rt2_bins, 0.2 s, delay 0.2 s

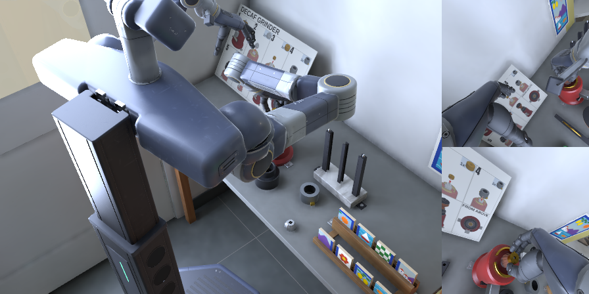R 479 3 960, 1 1 -100, 86 -51 0, 23, tips 15 27 124, 24 65 125, 6 66 125, -10 40 66, -21 40 59. L 516 189 1094, 0 0 -100, -83 56 0, 96, tips 15 12 123, 21 -106 124, 4 -106 125, -13 -107 122, -28 -104 102. Base. Camera -432 -672 1981, 48 50 -72, 65 -75 -8

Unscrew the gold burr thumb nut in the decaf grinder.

0 128 128 128 128 128 127 209 128 128 128 128 129 128 128 128 128 128 128 128 128 128 128 128 128 128 128 128 128 0 128 128 128 128 128 128 128 128 128 128 128 128 128 128 128 128 128 128
